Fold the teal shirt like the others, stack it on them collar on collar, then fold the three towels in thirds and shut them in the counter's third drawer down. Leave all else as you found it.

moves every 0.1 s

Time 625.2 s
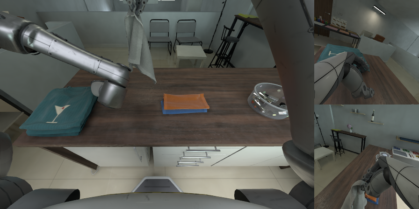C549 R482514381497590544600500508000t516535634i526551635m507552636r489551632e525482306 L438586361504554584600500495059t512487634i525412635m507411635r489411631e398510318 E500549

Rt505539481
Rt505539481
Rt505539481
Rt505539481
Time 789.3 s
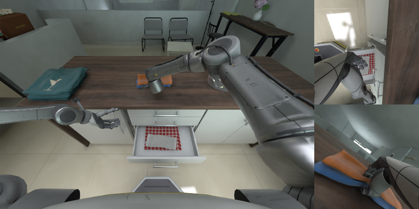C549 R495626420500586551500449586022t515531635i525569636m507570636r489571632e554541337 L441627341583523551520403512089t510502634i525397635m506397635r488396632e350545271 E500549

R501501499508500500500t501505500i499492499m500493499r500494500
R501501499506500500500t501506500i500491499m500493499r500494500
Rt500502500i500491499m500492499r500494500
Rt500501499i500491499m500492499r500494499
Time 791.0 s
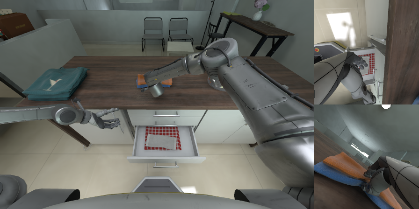C549 R495626420500581558499442581009t516537634i525562636m506564636r489559632e554542337 L441627341583523551520403512089t510502634i525397635m506397635r488396632e351545271 E500549

R501497489t506542479i495474487m500485493r500492497
R501498485t506542478
R501499484t506541479i494474488
R501500484t501515495i497489496m499494497r500497499
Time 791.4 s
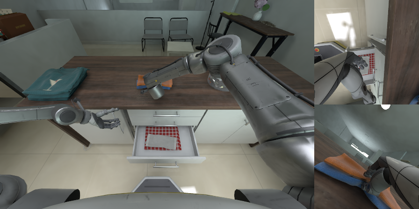C549 R495625414500581558500442581008t516538634i525562636m507563636r488557632e555540337 L441627341583523551520403512089t510502634i525397635m506397635r488396632e350544271 E500549

R501500484t503530488i496481492m499490495r500495498
R501500485t501509498i499493497m499496498r500498499
R501499485t503525491i498484494m499491496r501496498
R501499485t505539482i496476489m499487494r501494497
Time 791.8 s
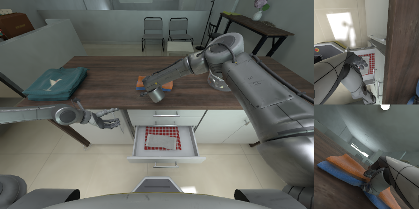C549 R495625408500582558500442582009t516537635i526562636m507564636r489557632e556539337 L441627341583523551520403512089t510502634i525397635m506397635r488396632e350544271 E500549

R501500484t506544477i495473487m499485493r500493497
R501500486t506543478
R501499491t506542478
Rt506542478r501494497
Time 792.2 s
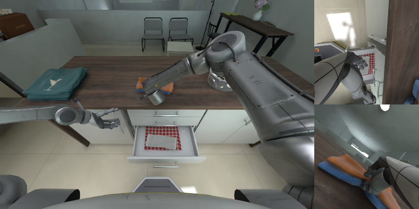C549 R495625403500582558499442582008t517539634i525562636m506564636r488556632e556538337 L441627341583523551520403512089t510502634i525397635m506397635r488396632e350545271 E500549

R501500499t506542478r501494497
Rt506542478i496472487
Rt502517495i499489496m500494497r500498499
Rt504532487i497480492m500489495r500496498
R501500498t506544477i496473487m499485493r500494497
R501500493500499500500t506544477
R501500486500498500500t506543477
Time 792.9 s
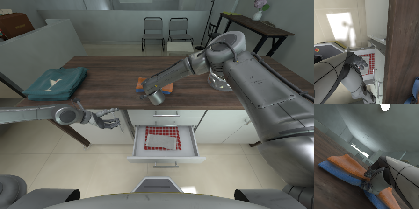C549 R495625402500582558499442582008t517539635i525563637m506564636r488556631e557538337 L441627341583523551520403512089t510502634i525397635m506397635r488396632e351545271 E500549

R502499482499498501500t506543477
R502499482499497501500t506543477
R502499482499497500500t506543477
R501500482499497500500t506543477i496472487
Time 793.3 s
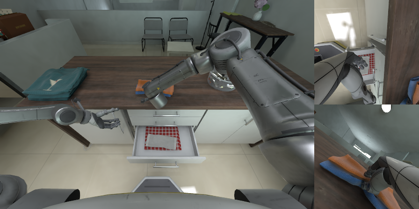C549 R496625395497582557495443582008t517539635i524563637m505564636r488556631e559536336 L441627341583523551520403512089t510502634i525397635m506397635r488396632e350545271 E500549

R501500482499497500500t506543477
R501500482499497500500t506543477
R501499482499498500500t506543477
R501499483499497500500t506543477
